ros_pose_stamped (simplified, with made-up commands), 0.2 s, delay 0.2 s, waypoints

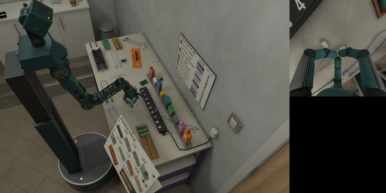R 462 -38 50, -4 -17 -99, -95 -30 8, 5, tips 0 -10 136, 9 5 141, -10 6 136. Base. Camera 204 -963 1298, 23 59 -77, 94 -35 1
pose: {position: {x: 0.4624, y: -0.0383, z: 0.0499}, orientation: {x: 0.805, y: -0.587, z: 0.035, w: 0.079}}
gripper: {position: 0.0048}
thumb: {thumb_x: 0.0000, thumb_y: -0.0103, thumb_z: 0.1363}
index: {index_x: 0.0094, index_y: 0.0054, index_z: 0.1415}
middle: {middle_x: -0.0096, middle_y: 0.0055, middle_z: 0.1356}
base: {forward: 0.0000, left: 0.0000, turn_left: 0.000}

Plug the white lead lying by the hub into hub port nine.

gripper: {position: 0.0157}
thumb: {thumb_x: 0.0000, thumb_y: -0.0161, thumb_z: 0.1364}
index: {index_x: 0.0138, index_y: 0.0081, index_z: 0.1362}
middle: {middle_x: -0.0139, middle_y: 0.0086, middle_z: 0.1361}
